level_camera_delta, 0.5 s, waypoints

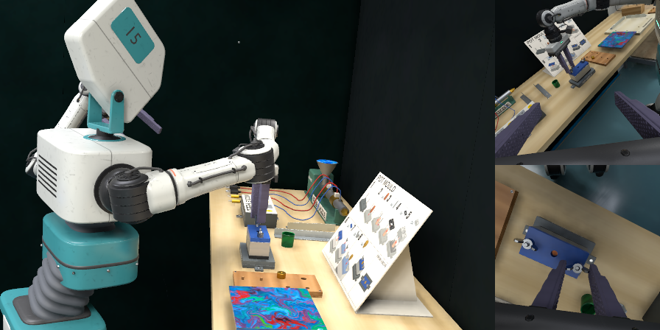R 71 478 1646, 0 100 0, -36 0 93, 40. L -311 294 1827, 77 48 -43, -57 22 -79, 128. Base. Camera 1493, 2 19 98, 100 -8 0

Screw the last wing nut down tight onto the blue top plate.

R500505500500588500461 L500500500 B500500500
